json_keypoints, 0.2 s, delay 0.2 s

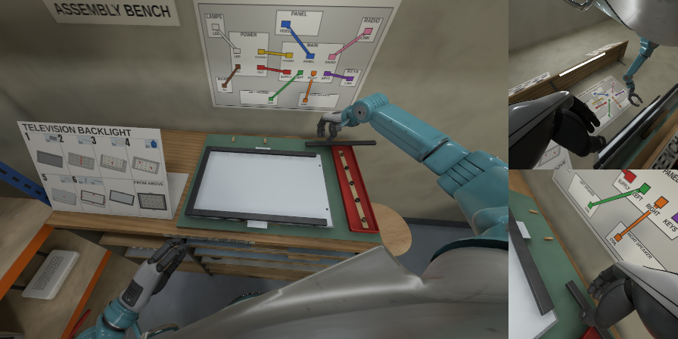R 543 -469 106, 0 1 -100, 100 -5 0, 30, tips 15 25 124, 21 69 125, 4 70 126. L 302 97 112, 56 -66 -50, -32 38 -87, 18, tips 15 -31 124, 21 -64 125, 4 -63 125. Base. Head -20 52. Camera 115 -26 613, 58 -21 -79, -34 -94 0
{"right": {"points": [543.6, -470.3, 225.5, 518.7, -467.7, 105.6, 568.2, -470.2, 105.5], "thumb": [14.8, 24.7, 124.4], "index": [21.1, 69.0, 125.1], "middle": [4.5, 69.5, 125.5]}, "left": {"points": [235.2, 176.7, 171.7, 295.9, 104.3, 95.4, 308.1, 90.0, 128.0], "thumb": [14.7, -30.6, 124.2], "index": [20.6, -63.7, 125.1], "middle": [3.6, -62.9, 125.5]}, "base": [0.0, 0.0, 0.000], "head": [-0.348, 0.906]}

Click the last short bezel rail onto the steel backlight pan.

{"right": {"points": [539.2, -555.1, 217.6, 515.9, -547.5, 97.6, 563.4, -561.4, 97.7], "thumb": [14.6, 24.0, 125.2], "index": [21.1, 69.1, 125.1], "middle": [4.5, 69.7, 125.6]}, "left": {"points": [235.3, 176.7, 171.6, 296.1, 104.3, 95.4, 308.2, 90.1, 127.7], "thumb": [14.8, -30.9, 124.3], "index": [20.6, -63.6, 125.1], "middle": [3.6, -62.8, 125.5]}, "base": [0.1, 0.1, 0.000], "head": [-0.346, 0.906]}
